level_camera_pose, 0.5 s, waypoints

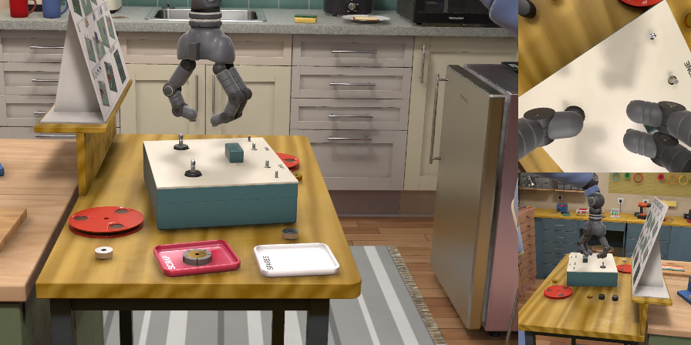R -92 380 1582, 1 100 -1, 91 -1 -42, 38, tips 0 -31 158, 15 29 160, -15 29 160. Base. Camera 512, 1 29 96, 100 -2 0
R477595645501600499591499458038t500500500i500500500m500500500 B500500500

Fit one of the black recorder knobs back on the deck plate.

R458595670500600500531500405038
